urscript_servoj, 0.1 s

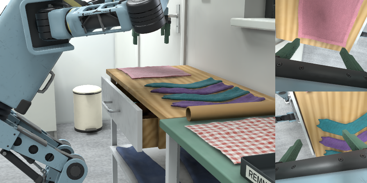R joints 131 48 -72 118 106 -105 -17, 435 -202 951, 0 5 -100, 100 1 0, 110. L joints 129 34 -73 89 98 -104 -32, 556 163 950, -1 -11 -99, -100 1 0, 110. Torso joints 285. Base. Camera -23 -1539 1085, 28 93 -22, 96 -29 0
servoj([2.2944, 0.8419, -1.2599, 2.0654, 1.8551, -1.8351, -0.2936]) # right
rq_move(0) # right
servoj([2.2566, 0.5856, -1.2769, 1.5613, 1.7037, -1.8219, -0.5602]) # left
rq_move(0) # left
set_torso([0.285])
set_base([0.000, 0.000, 0.0000])

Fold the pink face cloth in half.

servoj([2.2939, 0.8428, -1.2600, 2.0649, 1.8549, -1.8352, -0.2948]) # right
servoj([2.2567, 0.5845, -1.2772, 1.5604, 1.7035, -1.8218, -0.5601]) # left
set_base([0.008, 0.029, -0.0110])
